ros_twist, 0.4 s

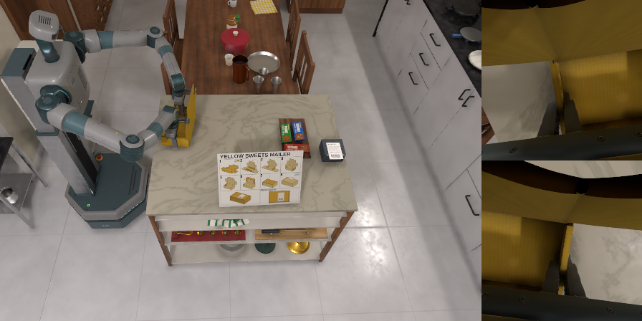R 585 -136 18, 0 0 -100, -12 -99 0, 9. L 612 98 22, 1 0 -100, -13 -99 0, 9. Base. Camera 858 -1394 1637, 5 57 -82, 100 -4 3

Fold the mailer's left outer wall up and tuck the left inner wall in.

right_twist: {linear: {x: 0.000, y: 0.000, z: 0.000}, angular: {x: 0.00, y: 0.00, z: 0.00}}
right_gripper: {position: 0.004}
left_twist: {linear: {x: 0.001, y: -0.001, z: 0.014}, angular: {x: 0.00, y: 0.00, z: 0.00}}
left_gripper: {position: 0.004}
cmd_vel: {linear: {x: 0.000, y: 0.000}, angular: {z: 0.000}}
